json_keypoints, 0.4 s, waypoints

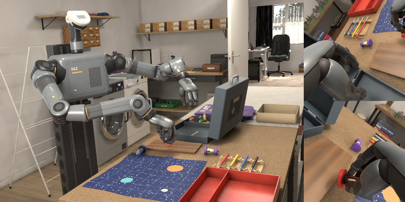R 641 81 72, -4 18 -98, 80 60 8, 12, tips 17 30 124, 24 58 125, 6 58 125, -13 42 57. L 563 289 183, 0 1 -100, -99 17 0, 44, tips 16 -16 124, 26 -77 125, 6 -77 124, -13 -40 67. Base. Camera 1761 -885 546, -77 61 -19, 63 78 -5
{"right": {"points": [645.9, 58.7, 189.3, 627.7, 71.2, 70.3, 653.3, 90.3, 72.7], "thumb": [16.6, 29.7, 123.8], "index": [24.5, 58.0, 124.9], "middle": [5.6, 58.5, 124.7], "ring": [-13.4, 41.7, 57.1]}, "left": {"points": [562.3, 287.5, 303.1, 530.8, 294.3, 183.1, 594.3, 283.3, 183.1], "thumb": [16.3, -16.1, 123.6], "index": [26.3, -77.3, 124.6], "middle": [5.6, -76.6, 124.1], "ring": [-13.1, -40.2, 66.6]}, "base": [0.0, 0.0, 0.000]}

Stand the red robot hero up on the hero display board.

{"right": {"points": [562.6, 124.3, 188.1, 583.9, 100.1, 72.0, 598.4, 113.8, 73.6], "thumb": [18.3, 42.6, 120.6], "index": [23.5, 51.2, 122.7], "middle": [5.6, 52.6, 122.3], "ring": [-13.2, 41.1, 57.4]}, "left": {"points": [562.3, 287.5, 302.7, 530.9, 294.2, 182.7, 594.4, 283.2, 182.8], "thumb": [16.5, -16.2, 123.6], "index": [26.3, -78.1, 124.6], "middle": [5.6, -76.7, 124.1], "ring": [-13.3, -40.1, 66.0]}}
